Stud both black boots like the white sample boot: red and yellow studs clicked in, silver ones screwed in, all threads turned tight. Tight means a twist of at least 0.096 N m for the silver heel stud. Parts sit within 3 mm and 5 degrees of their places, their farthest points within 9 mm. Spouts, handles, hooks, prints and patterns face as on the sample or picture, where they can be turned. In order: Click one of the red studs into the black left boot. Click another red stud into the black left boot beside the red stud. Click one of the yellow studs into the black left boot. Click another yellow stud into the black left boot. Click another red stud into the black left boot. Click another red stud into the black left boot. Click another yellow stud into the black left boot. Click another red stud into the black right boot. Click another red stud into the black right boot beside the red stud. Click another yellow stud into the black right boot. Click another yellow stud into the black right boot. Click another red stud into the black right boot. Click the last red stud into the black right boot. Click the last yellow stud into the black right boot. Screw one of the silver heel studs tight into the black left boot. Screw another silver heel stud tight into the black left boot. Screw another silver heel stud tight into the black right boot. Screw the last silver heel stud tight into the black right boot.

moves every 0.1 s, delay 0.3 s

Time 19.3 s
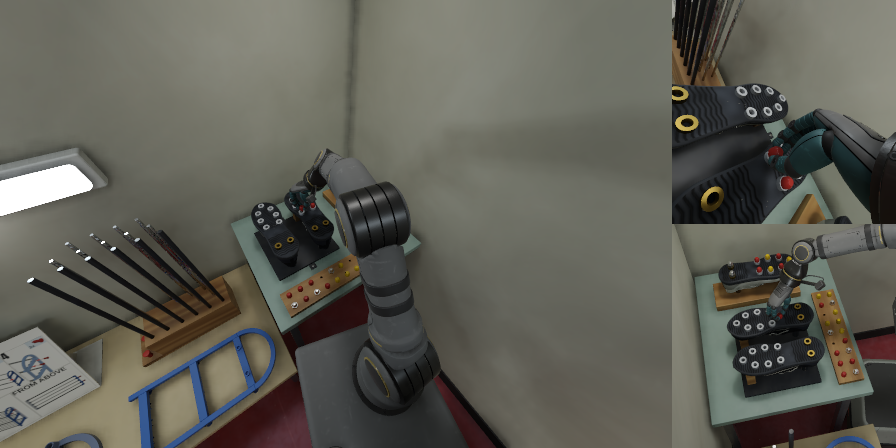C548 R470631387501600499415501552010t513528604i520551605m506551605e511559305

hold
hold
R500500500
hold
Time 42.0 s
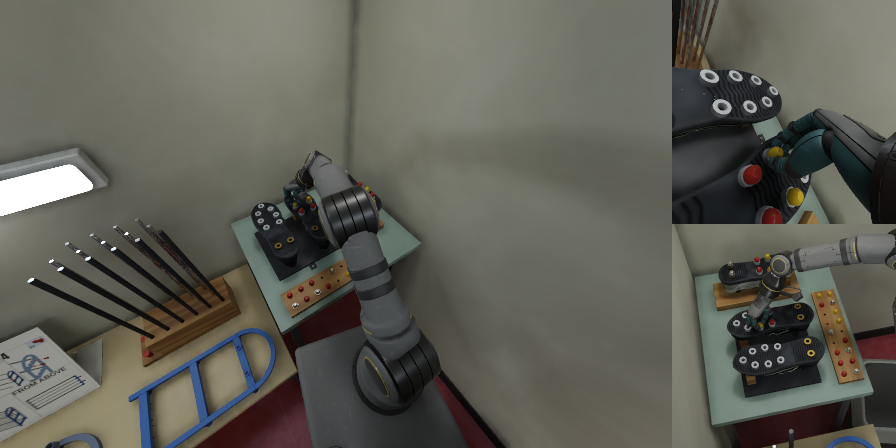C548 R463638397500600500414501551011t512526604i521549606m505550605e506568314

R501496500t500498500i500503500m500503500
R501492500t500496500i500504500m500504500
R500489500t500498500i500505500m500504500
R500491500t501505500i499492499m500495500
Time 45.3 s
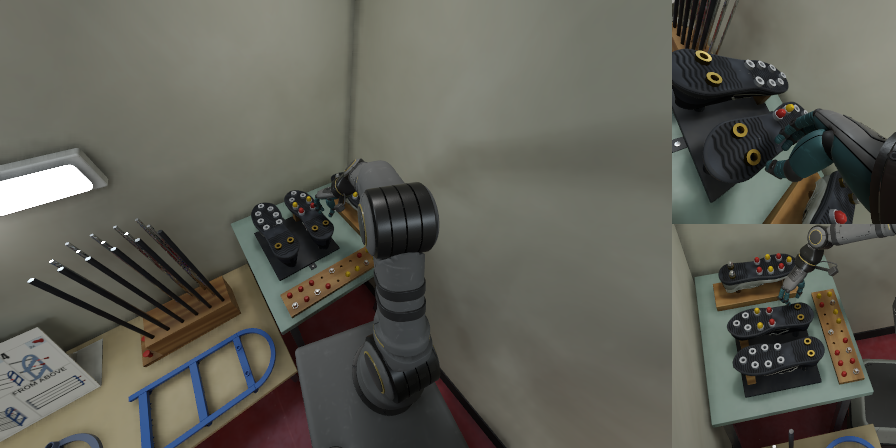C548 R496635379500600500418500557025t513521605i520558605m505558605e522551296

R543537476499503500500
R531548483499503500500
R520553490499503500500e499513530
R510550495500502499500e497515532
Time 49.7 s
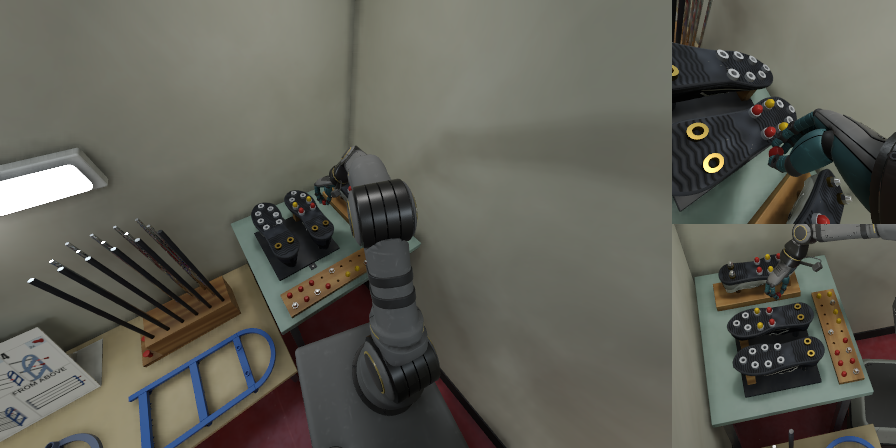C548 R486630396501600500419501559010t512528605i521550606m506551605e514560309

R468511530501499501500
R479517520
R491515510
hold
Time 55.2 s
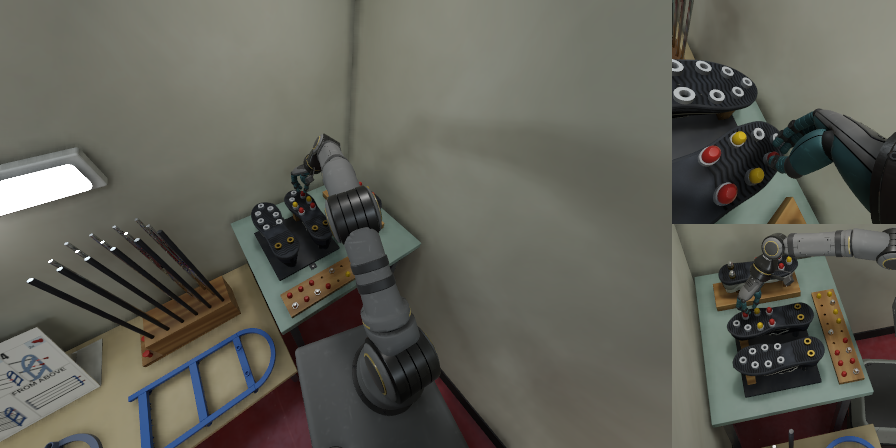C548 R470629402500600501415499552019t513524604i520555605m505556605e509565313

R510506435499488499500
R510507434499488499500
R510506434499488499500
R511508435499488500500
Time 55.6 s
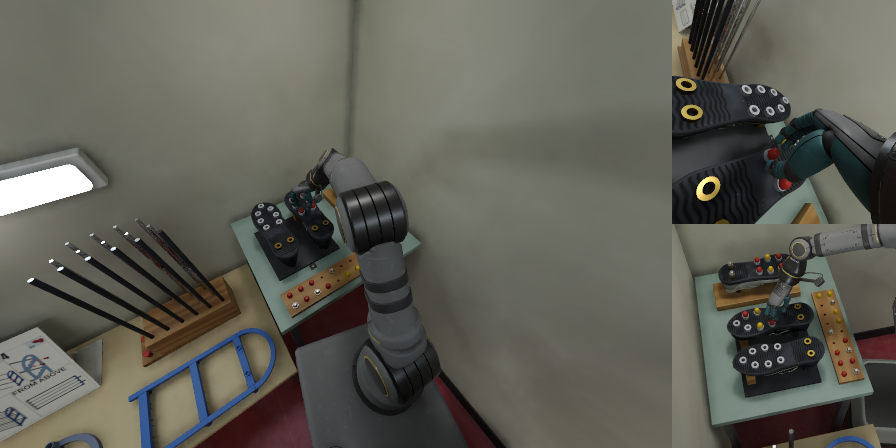C548 R473631379499600500408499540025t513521604i520558605m505558605e515554299

R510511437499488500500
R510518440499488500500
R508531448499489500500
R507544459500489500500
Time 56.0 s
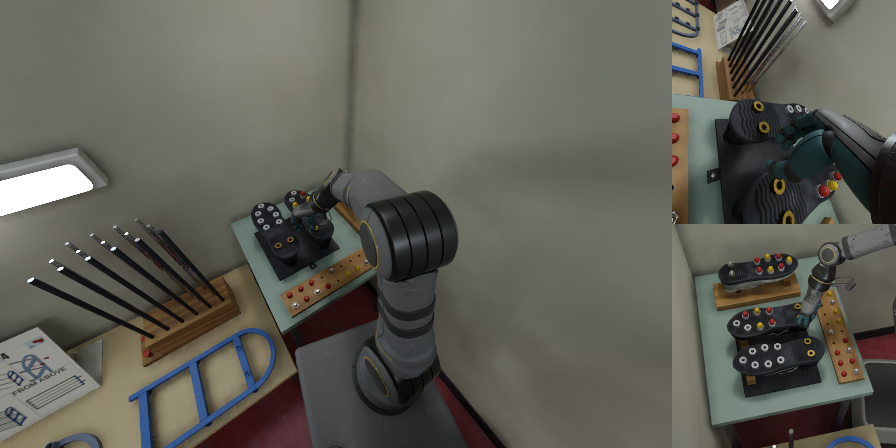C548 R477633356500600500404500527025t513521604i520558605m505558605e523548285

R504555474499489500500
R503558487500489499500
R501552496499491499500
R501542499500494500500
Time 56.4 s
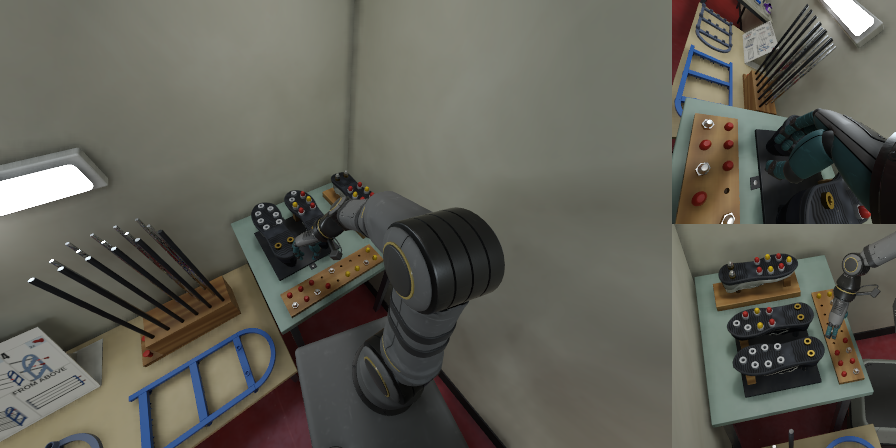C548 R480645339500600500401500513025t513521604i520558605m505558605e524548283

R501525500
hold
hold
hold
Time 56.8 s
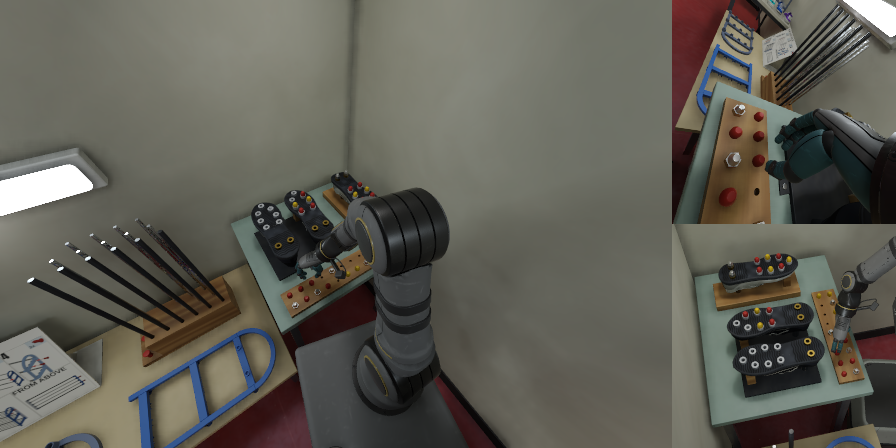C548 R480662337500600500400500504025t513521604i520558605m505558605e517552295

R500507501
R500514502
R500518502e490509515
R501517501t500501500i500497500m500498500
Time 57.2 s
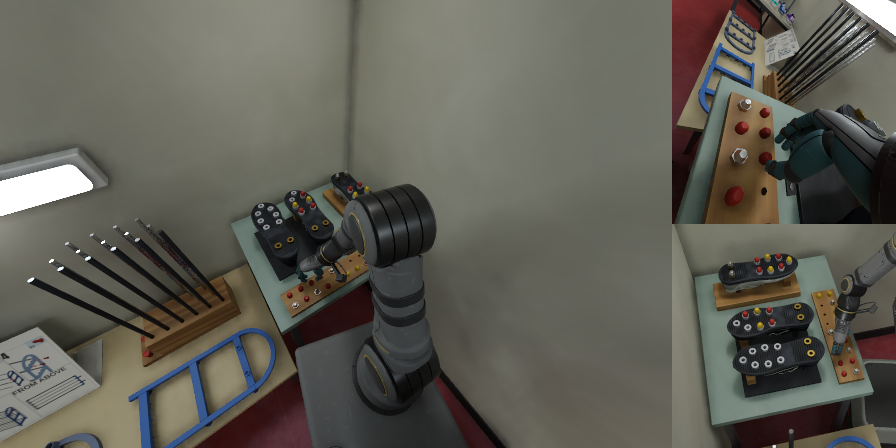C548 R480664337500600500400500503025t513521604i520558605m505558605e517552296

R500511500t500503500i500495500m500496500
Ri500495500m500496500
Rt500503500i500495500m500496500
R500499501500499500500t500503500i500495500m500496500
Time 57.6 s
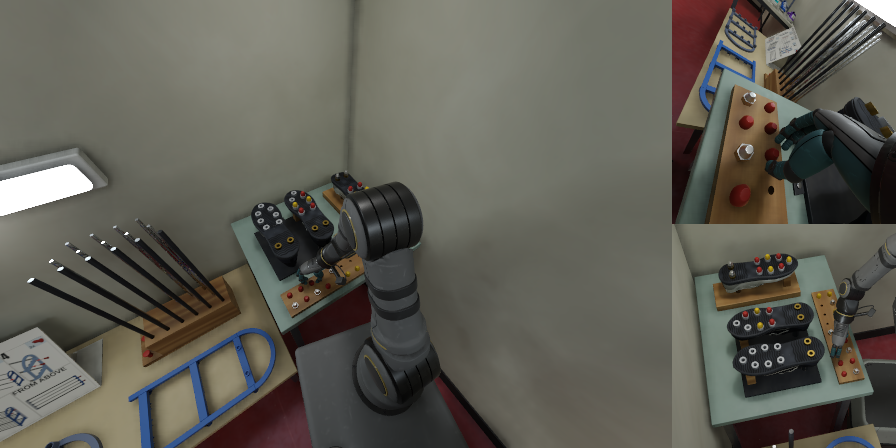C548 R480669337500600500400500503025t513521604i520558605m505558605e515555300

Ri500495500m500496500
R501500501500500500500t500503500i500495500m500495500
Rt500503500i500500499m500495500
R501500500t500499500i499498499m500499500
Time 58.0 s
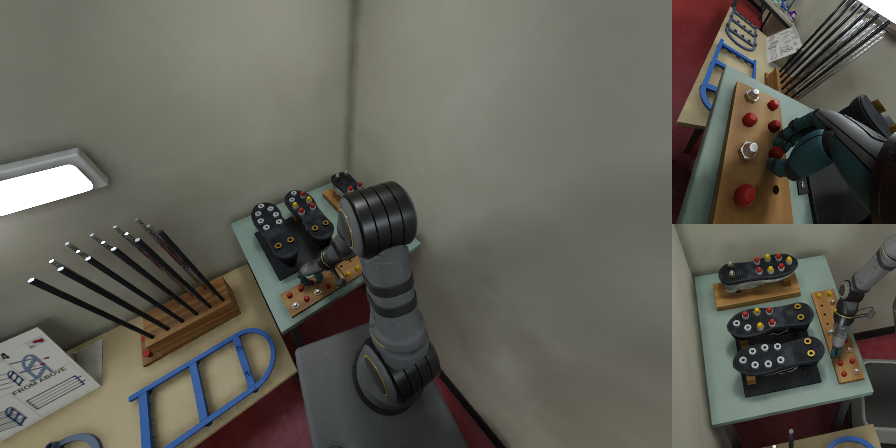C548 R480670337500600500400500503016t513524604i520552605m505553605e514555301

Rt500504499i499496499m500499499
Rt500508498i499494499m500497498
hold
R500498501t501508498
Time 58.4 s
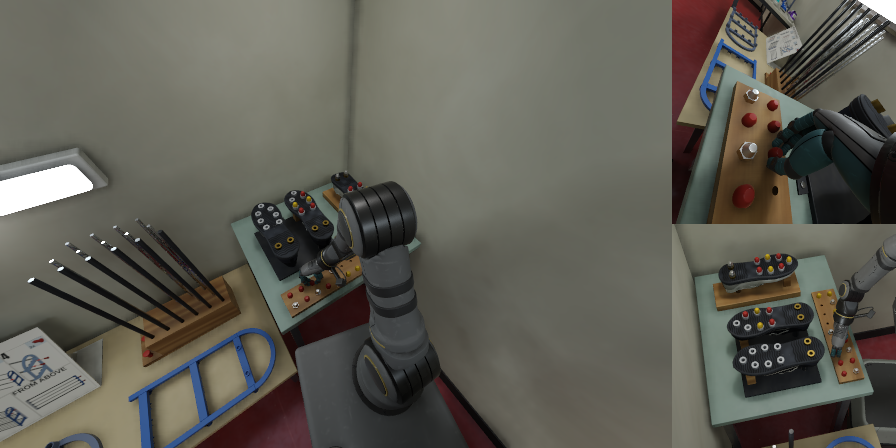C548 R480670337500600500400500503013t513524604i520550605m505550606e514555301

R500490501i499495498
R500479501500501500500m500496498
R501463500500503500500
R501449500500506500500
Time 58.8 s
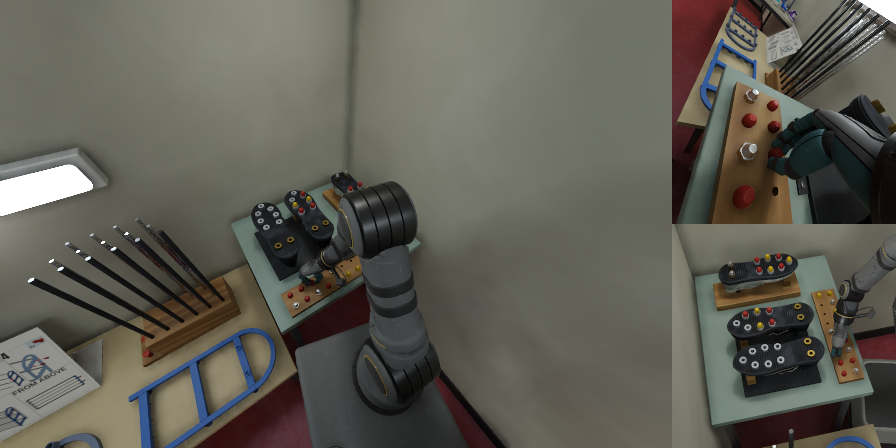C548 R480670337500600500400500503011t512526604i520549606m505550605e514555301

R500440504500509500500
R497437510500510500500t502509498
R493442523500510500500t502510497i499494498
R490450536499510500500t502512496m499495498
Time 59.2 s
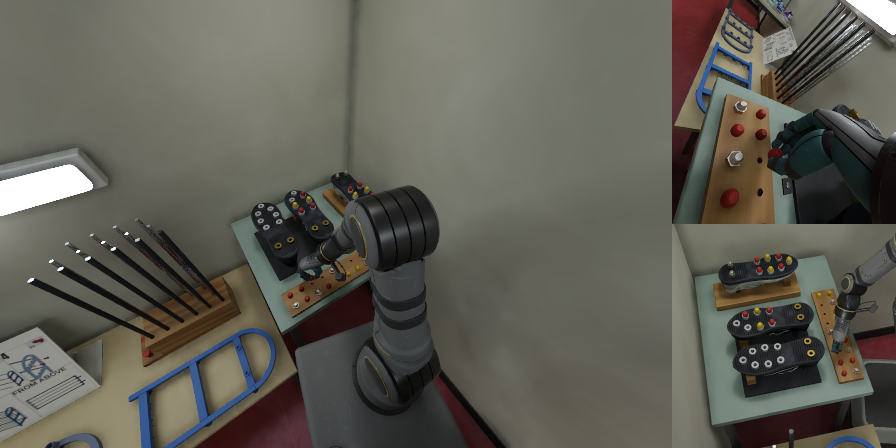C548 R480657337500600500400500507011t512525604i520548605m506549605e521549288

R486465550499511500500t501508498i499495499m499497499
R483477559499511500500
R481487563500511500500t501508498m500496499
R480491565501510500500t502510498i498494498
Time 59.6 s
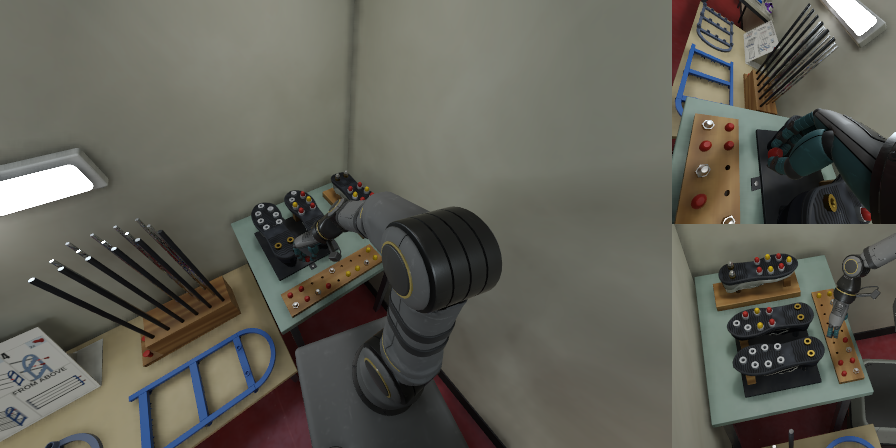C548 R477637345500600500402500519010t513526604i521548605m505549605e524547283

R480492565501510501500t502511497i498493498m500495498
R480493565501511501500t502512496i498493497
R481494565500511501500
R481495565500511500500
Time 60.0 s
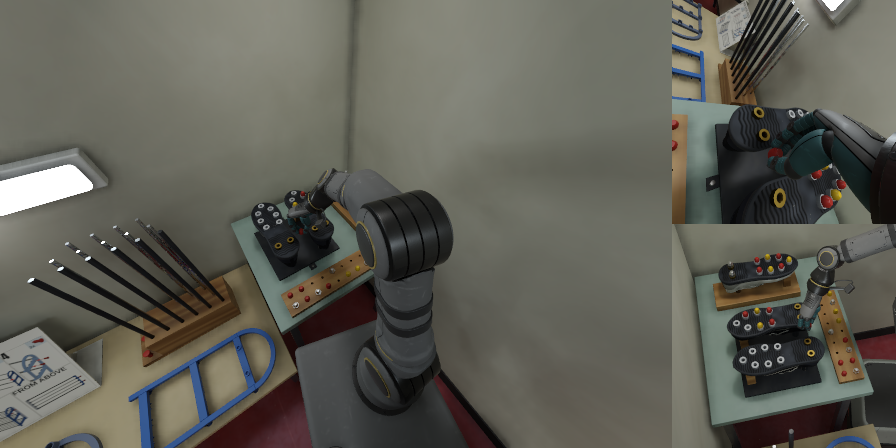C548 R472632364501600499405501530010t513526604i521548606m505549605e518551292

R481497564501510500500e476540541
R482500561501510501500e479545540
R485509547501508501500
R491517532
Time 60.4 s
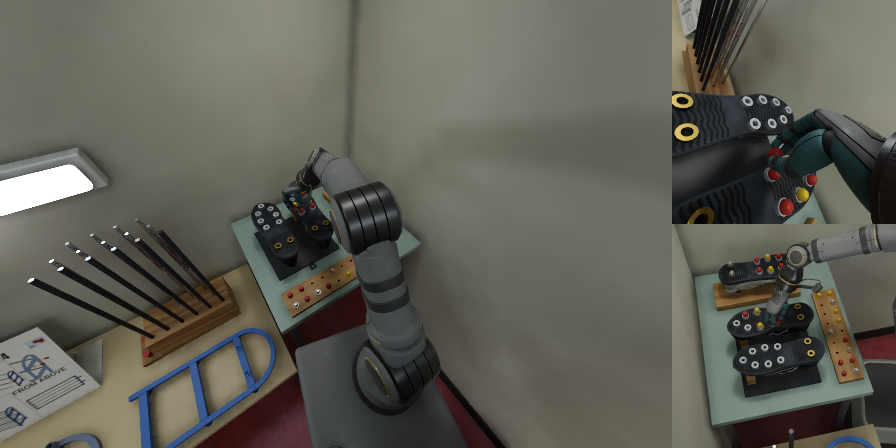C548 R464629389501600499410501543010t513526604i520549606m505549605e508563310

R496516516
hold
R500502502
hold
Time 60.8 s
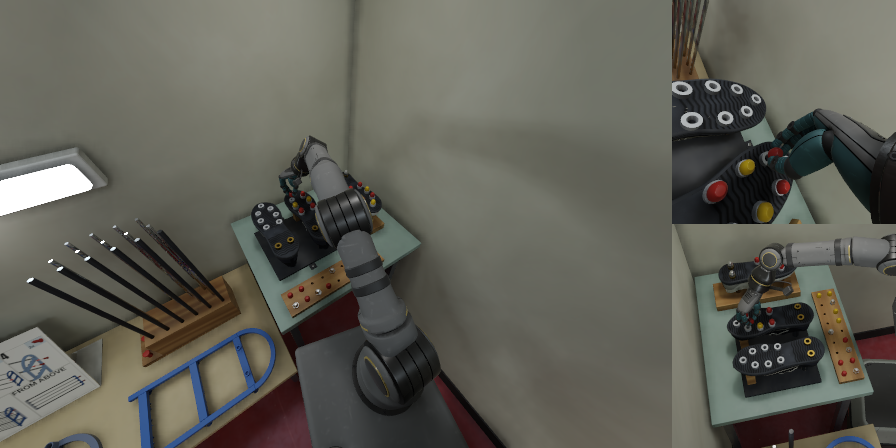C548 R459632404500600499414501551010t513526604i520549606m505549605e504575320

hold
R500505500
R500509501
R500512501500501500500
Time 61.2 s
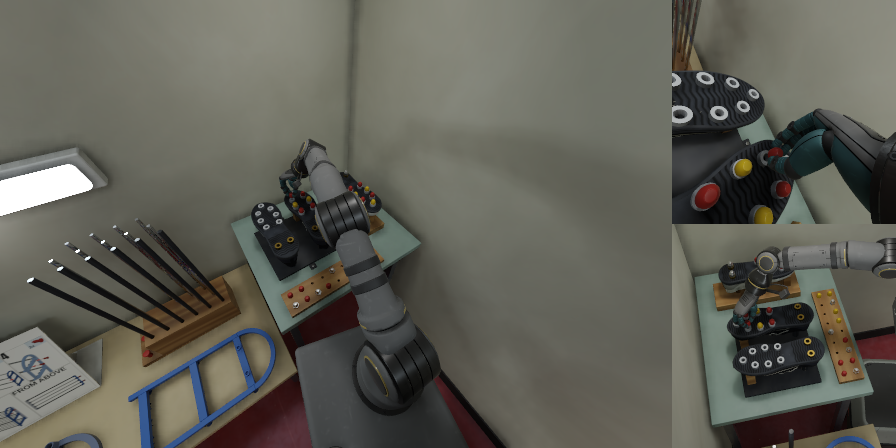C548 R459634405500600500414500551010t513526604i520549606m505549605e504576320

R500510501
hold
hold
hold
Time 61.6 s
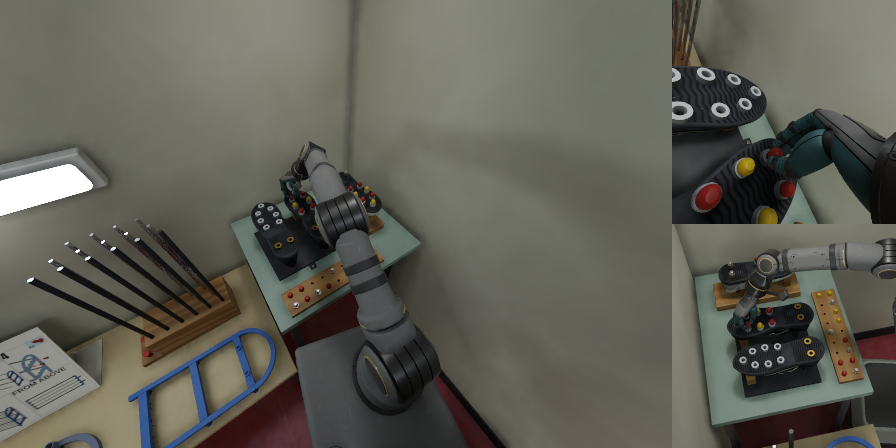C548 R459637406500600500414500551010t513526604i520549606m505549605e503577320

R501500500500499500500t501508498i499495499m500496499
Rt500503499i500498499m500499499
Rt500499500i500501500m500501500
Rt500499500m500501500
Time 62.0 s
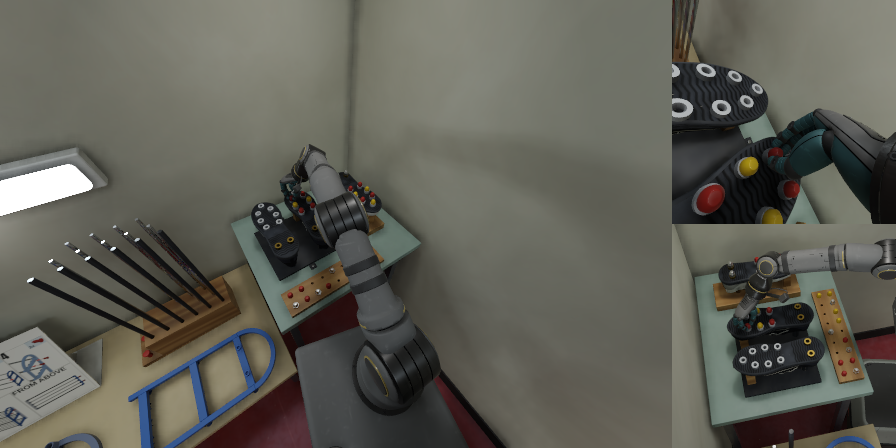C548 R459638406500600500414500552010t513526604i520549605m505549605e503577321

R501497500500501500500t500498500i500502500m500502500
R501494500t500498500i500502500m500503500
R501491500t500496500i500504500m500504500
R501489500t500502500i499496499m500497500
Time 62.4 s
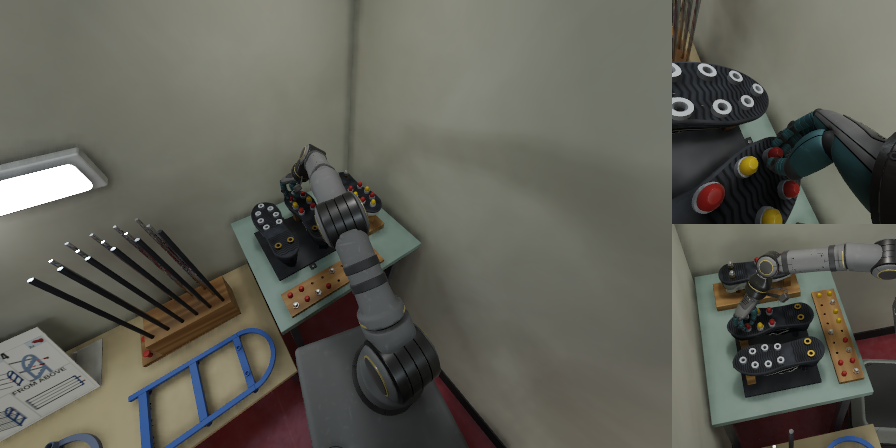C548 R459638406500600500414500551013t513525604i521550606m505550605e503577321

Rt500505500i499494499m500495500
R501497500i499494500
Ri500496500m500495500
R501502500t500503500i500496500m500495500
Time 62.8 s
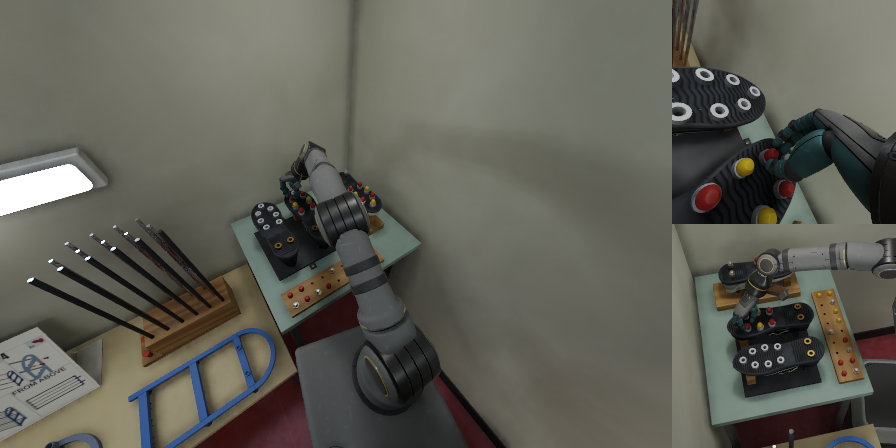C548 R459635405500600500414500552013t513524604i520549605m505550605e503576320

Rt500503501i500495500m500495500
R500503500t500503501m500499500
R501506500t500504500m500500499
R501509499t500506499
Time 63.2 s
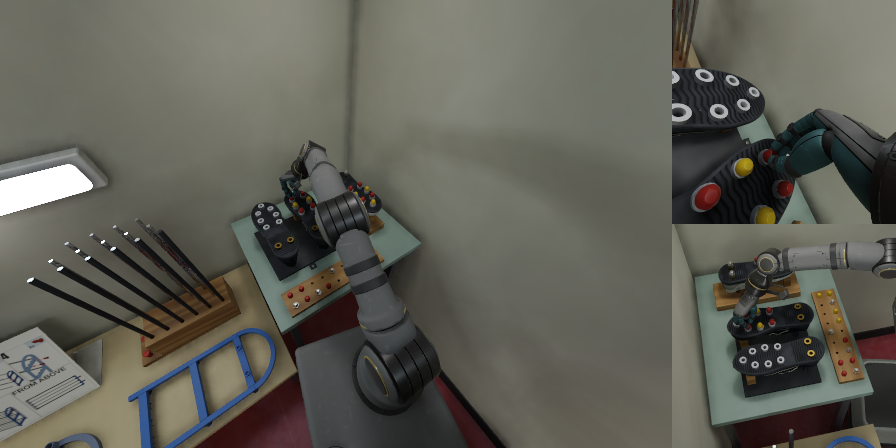C548 R459635406500600500414500552004t513529604i520544606m505546606e504576320

R501512499t500506498i499496498m500497499
R501515500t500508497i499494498m500495499
R501517500
R501518499
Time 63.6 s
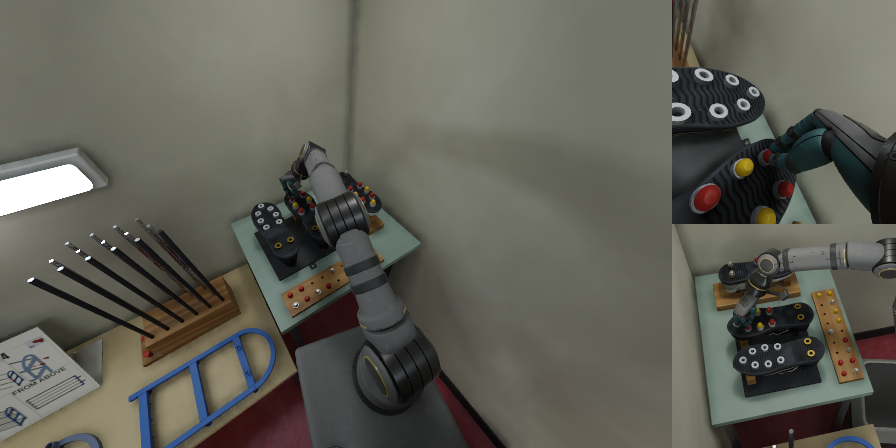C548 R459635406500600501414499552001t513531605i520543606m505546605e503576320

hold
R502517499
hold
hold
R502508499i498497499
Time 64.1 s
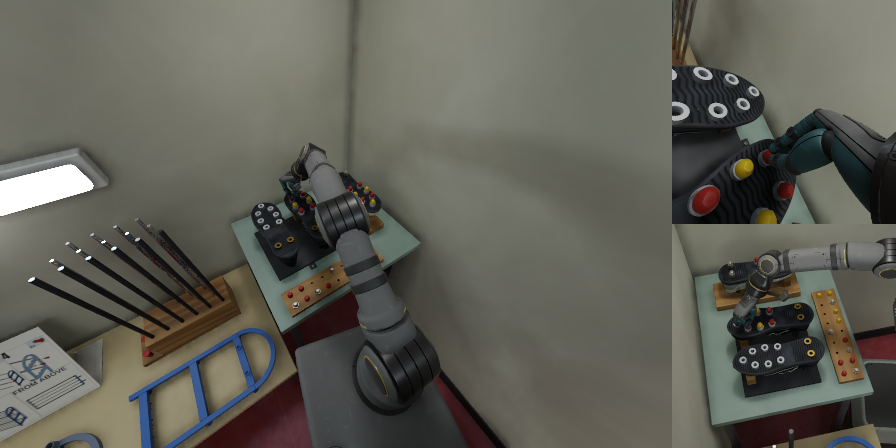C548 R458636407499600502415498552001t513530605i521541605m505545604e503576321

R503498498t500505499i500501500m500500501
R506488497t500497500i500510501m500507501
R512479494499501500500t500500501i500507500m500503500
R528478486500503500500t500493501i500512500m500507500
R544485478500506500500t500491500i500515500m500509500
R557495471500507500500i500511499
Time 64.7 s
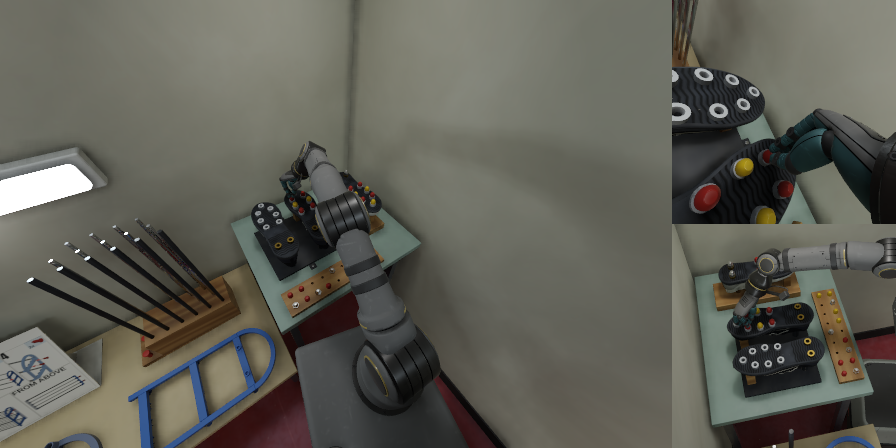C548 R459634405500600500414500552003t513530604i520543606m505548605e504574319

R561502469500507500500
R561509469499507500500
R560515470499507500500e520478475
R559522471499508499500
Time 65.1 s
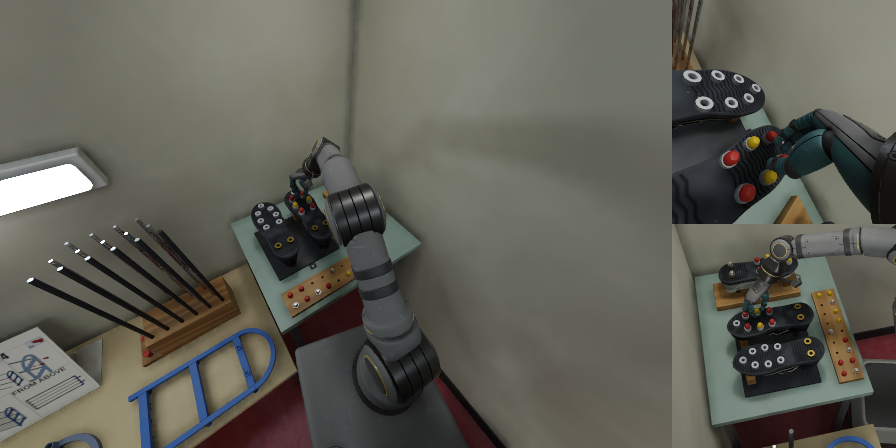C548 R474629398500600501418499557022t513522605i520558606m505557605e512561309

R557527472499507499500
R555532473499507499500
R554534473500507500500
R554535473500508500500
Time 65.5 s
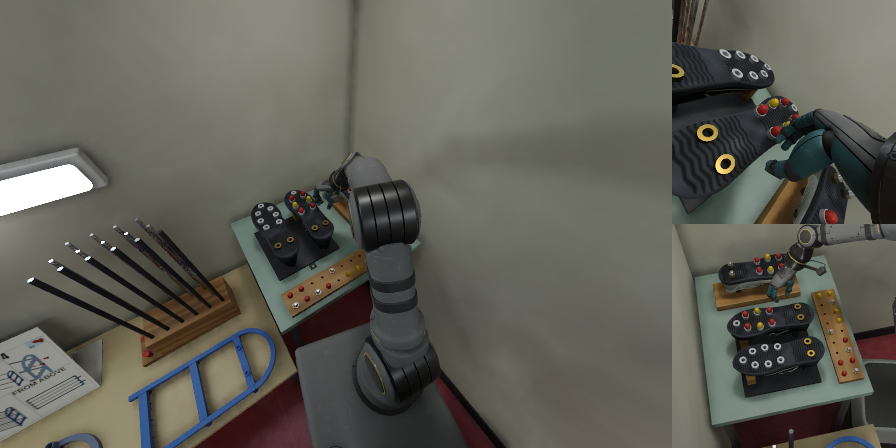C548 R495635387500600500423499564025t513521604i520558605m505558605e519554301

R553535473500508500500
R552535474499507499500
R548536476499507499500
R535536483
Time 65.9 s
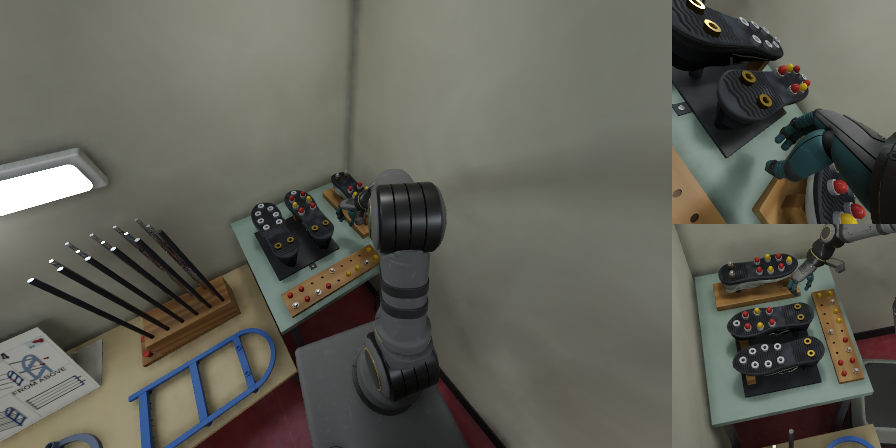C548 R514647378499600501430499571025t513521604i520558605m505558605e525553300

R520534491500504500500
R507524497
R502512499
hold
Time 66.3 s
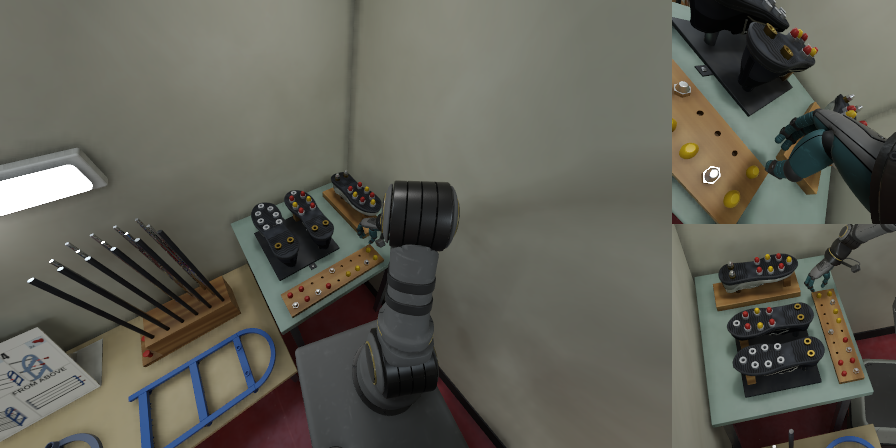C548 R529659371500600500435500576025t513521604i520558605m505558605e528555305

R500500500
hold
hold
hold
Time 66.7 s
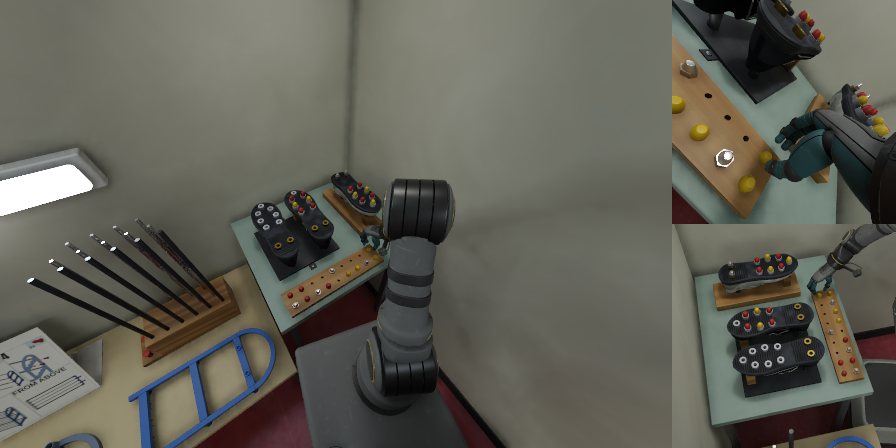C548 R530664370500600500436500577025t513521604i520558605m505558605e529556306

hold
R499500501
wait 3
R501507500
R501513500
R501518500
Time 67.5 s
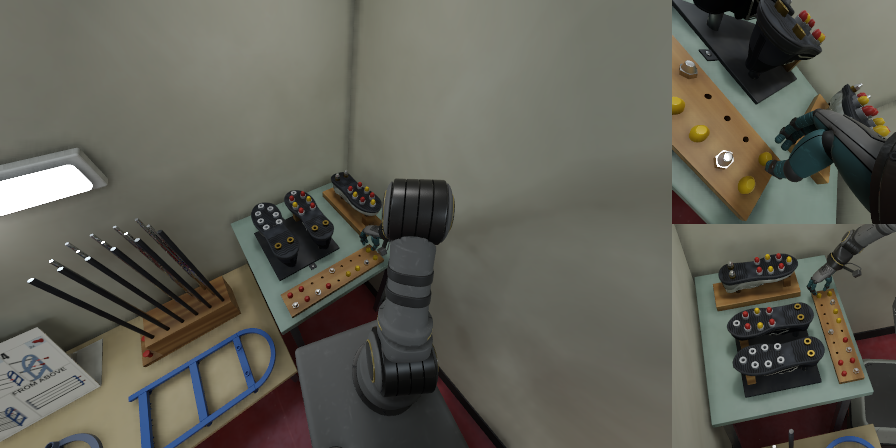C548 R530664370500600500436500577025t513521604i520558605m505558605e529556306

R501517501t500503500i500498500m500497500
R501512501t500505500i500496500m500495500
R500506501500501500500t500505500m500495500
R500501500500500500500t500505500i500496500m500495500
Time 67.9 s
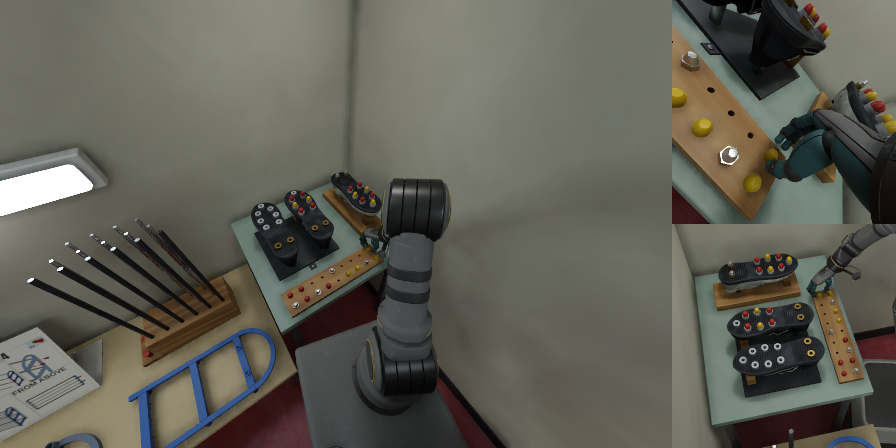C548 R530669370500600500436500577024t513521604i520558605m505558605e529559310

Rt500504500i500496500m500495500
Rt500504500i500496500m500495500
Rt500499500i500496501m500500499
R500500500t500501499i500499500m500498499
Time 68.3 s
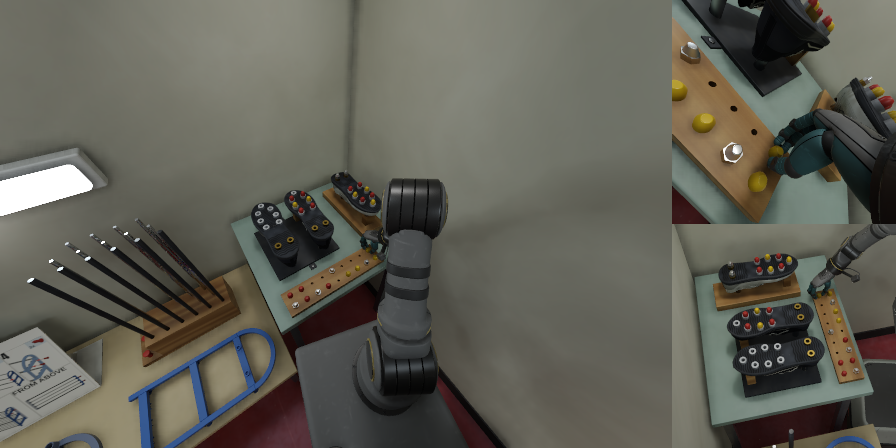C548 R530670370500600500436500577013t513526605i520553605m505552606e529560311

Rt500507498m500496498
Rt501512497i499498498m500494498
Rt501511497
Rt500509498i499496499
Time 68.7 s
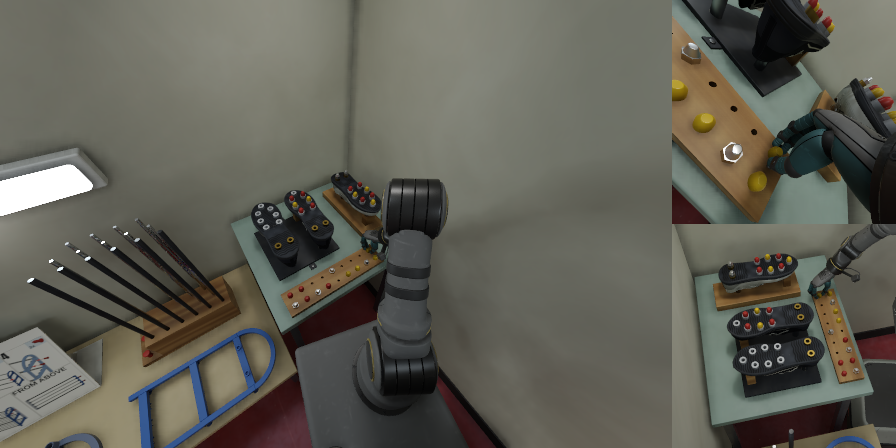C548 R530670370500600500436500577012t513526604i520552605m506551605e529560311

R500498500
R500490500t500509497
R499479501
R493464505500502500500
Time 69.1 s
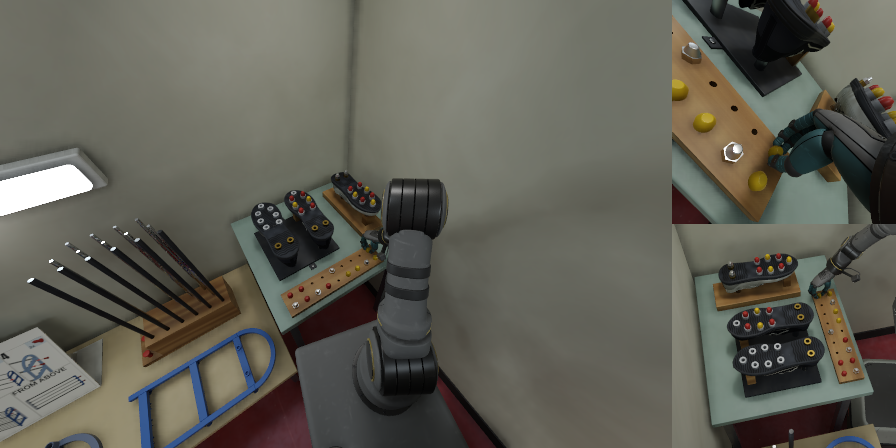C548 R530670370500600500436500577011t513528605i520552605m506551605e529560311

R486454510500503500500
R473451517500504500500
R463456524500505500500
R454464530500505500500
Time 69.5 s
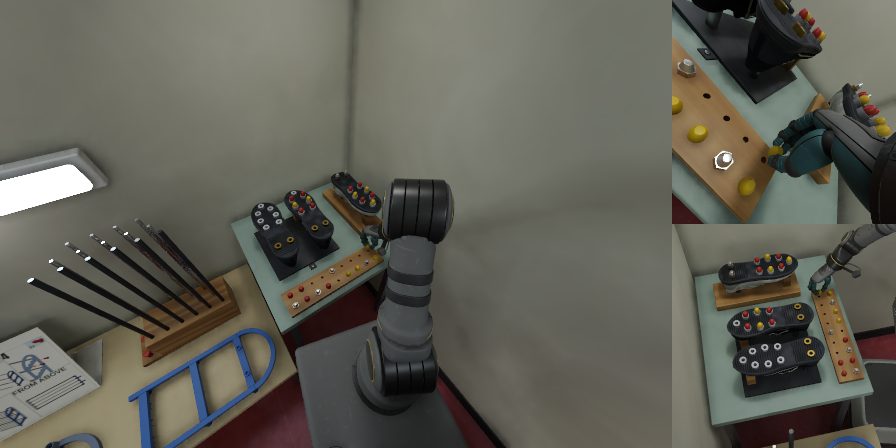C548 R529662371500600500437500578011t513528604i520552605m506551605e529557307

R449471534500505500500
R447475535500505500500
R446477535500505500500e474508509
R446477535500505501500e471510511
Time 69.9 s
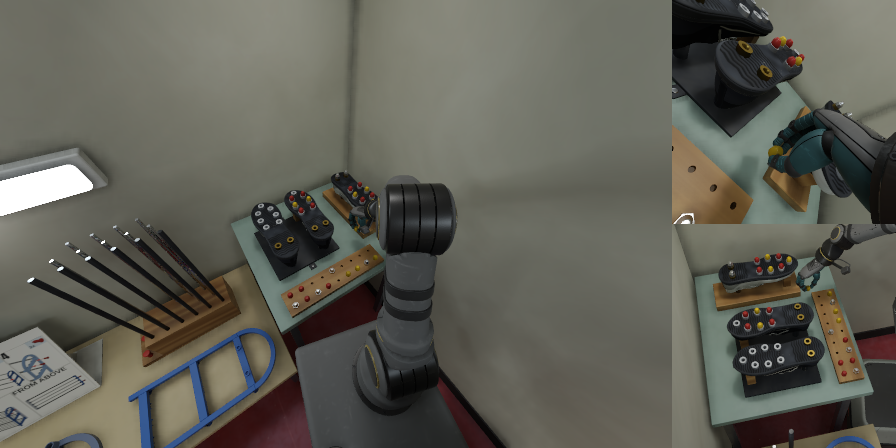C548 R514646381500600500442500581011t513528604i520552605m506551605e523553299

R445477535500505501500
R446477535500505501500t500510497i499495498m499494498
R446478534500505500500t500511497
R446479535501505500500t500512496m499493497
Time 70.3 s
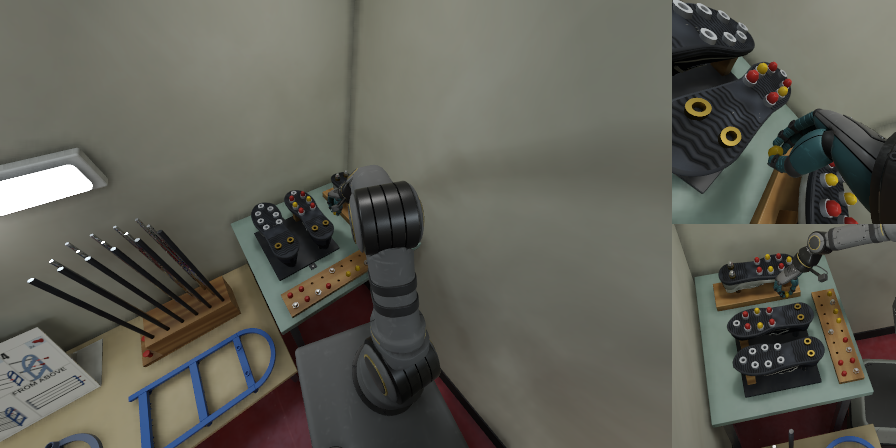C548 R495638393500600500447500585011t513528604i520552605m506551605e514556302

R446482536501505500500t500511497m500494498
R445488536501505501500t501512496
R448495534501505501500
R459507526501504501500
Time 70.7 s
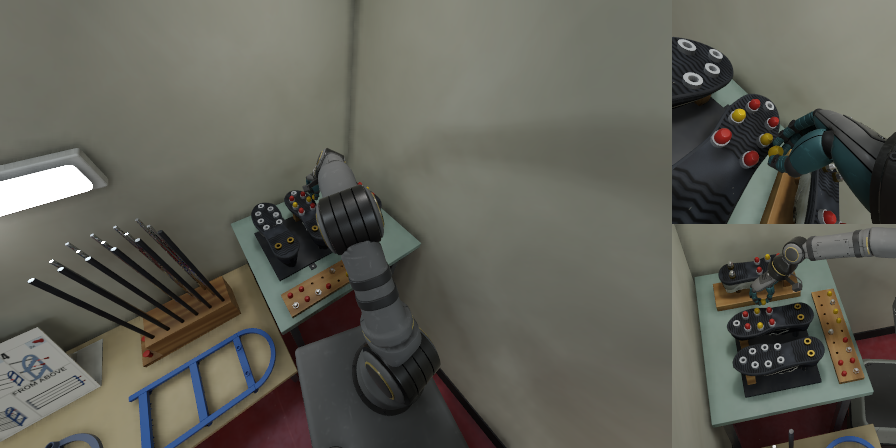C548 R476631405501600499452501588010t513528604i520551605m505550605e503564309

R473515518
R487515509
hold
hold
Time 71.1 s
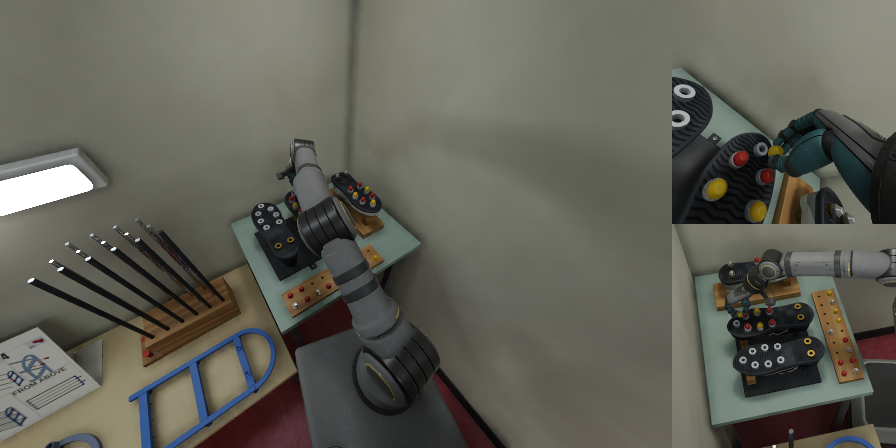C548 R460632414500600500456501590010t513528604i520552605m506550606e496578317

hold
hold
hold
hold
R502499500
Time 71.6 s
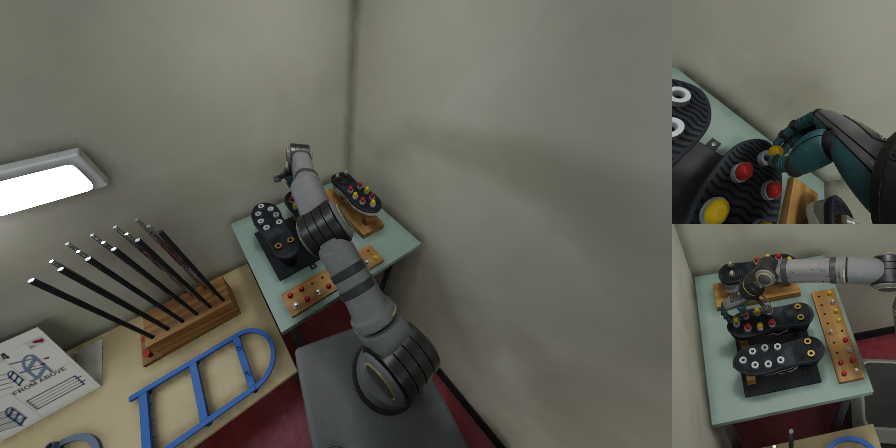C548 R459634415500600500456500590010t513528604i520552605m506550606e495580318

hold
hold
Rt500511497m499493497
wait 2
R501504500
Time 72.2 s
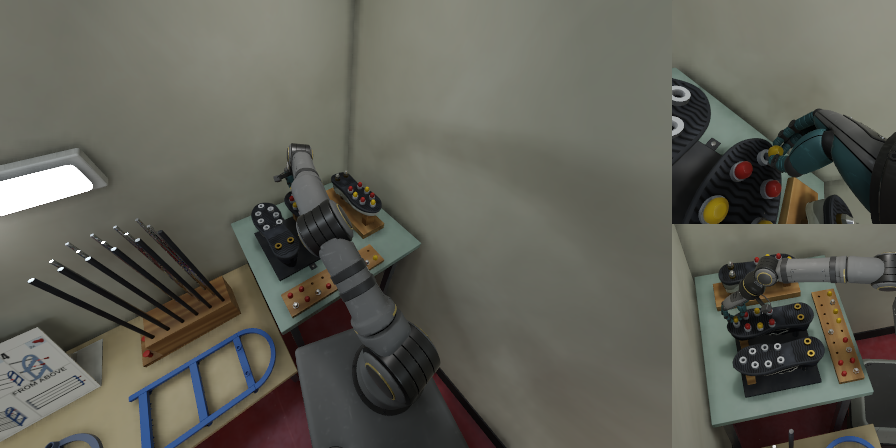C548 R459634415500600500456500590010t513528604i520552605m506550606e496580318

R501508500
R501511500
R501509500
R501506500500501500500
